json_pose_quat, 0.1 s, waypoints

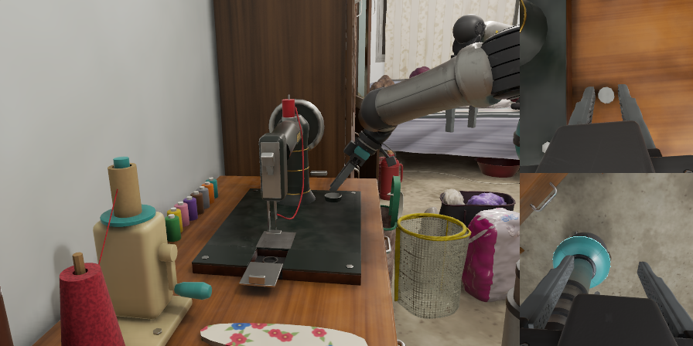R 310 -130 201, 0 0 -100, 0 -100 0, 80. L 558 66 21, 40 43 -81, 72 -70 -2, 29. Camera -337 868 396, 82 -51 -27, -54 -84 -4
{"right": {"position": [0.310, -0.130, 0.201], "rotation": [0.000, 1.000, 0.000, 0.000], "gripper": 0.080}, "left": {"position": [0.558, 0.066, 0.021], "rotation": [0.128, -0.878, -0.367, -0.279], "gripper": 0.029}}

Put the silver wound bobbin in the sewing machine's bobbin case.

{"right": {"position": [0.310, -0.129, 0.201]}, "left": {"position": [0.559, 0.067, 0.022], "rotation": [0.125, -0.881, -0.361, -0.280], "gripper": 0.026}}
